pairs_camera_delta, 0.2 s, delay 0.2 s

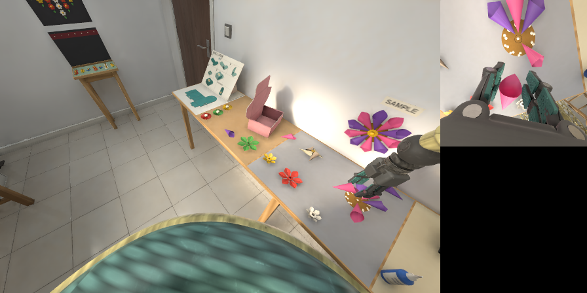R 555 162 579, -1 66 75, -13 75 -65, 46. Base. Camera 1449, 0 -67 -75

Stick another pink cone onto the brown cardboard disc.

position x=+96 y=+60 z=-16 rotation rx=-0.3 ry=+19.2 rz=+20.9 grip=-2 | base forward=+0 left=+0 turn_left=+0.0
